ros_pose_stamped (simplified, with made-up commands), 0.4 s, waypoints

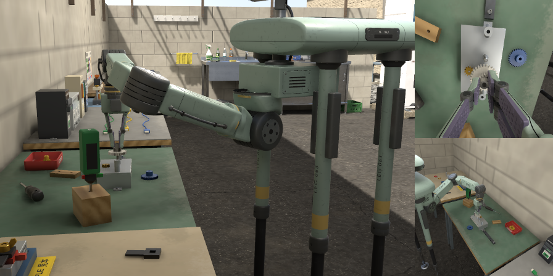R 530 -317 133, 0 0 -100, -97 26 0, 13. Base. Camera 940 1078 444, -45 -87 -21, -89 46 0
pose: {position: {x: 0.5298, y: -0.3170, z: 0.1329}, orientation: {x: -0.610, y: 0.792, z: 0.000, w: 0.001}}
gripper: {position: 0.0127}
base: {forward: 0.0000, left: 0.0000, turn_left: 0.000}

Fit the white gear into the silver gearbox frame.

pose: {position: {x: 0.5299, y: -0.3163, z: 0.1217}, orientation: {x: -0.610, y: 0.792, z: -0.001, w: 0.001}}
gripper: {position: 0.0000}
base: {forward: 0.0000, left: 0.0001, turn_left: 0.000}
